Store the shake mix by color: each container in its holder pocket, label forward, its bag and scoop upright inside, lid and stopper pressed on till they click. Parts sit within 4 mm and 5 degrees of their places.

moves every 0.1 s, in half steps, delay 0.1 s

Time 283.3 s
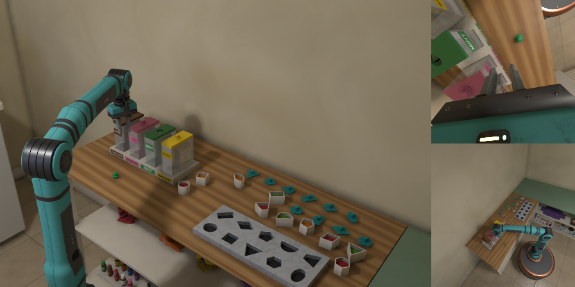C529 R410729667500600500421500439027

R452604418
R463606435
R472602452
R484582471
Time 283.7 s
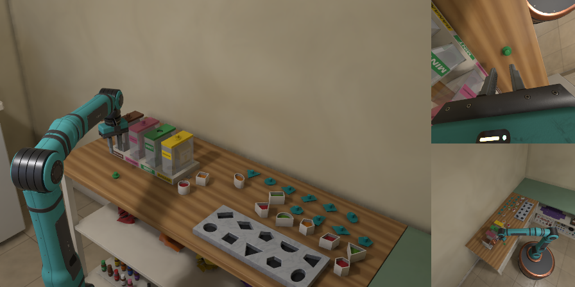C529 R404745656500600500421500439027

R492560482
R496534491
hold
hold
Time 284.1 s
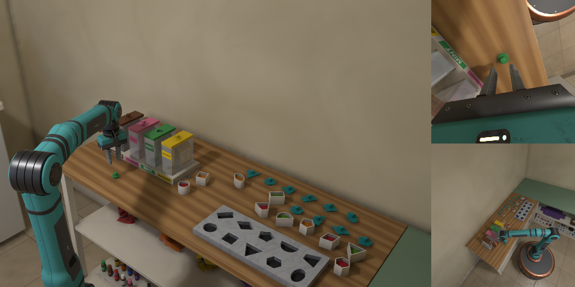C529 R403753654500600500421500439027

hold
hold
R499506497
R499516497
R499536497
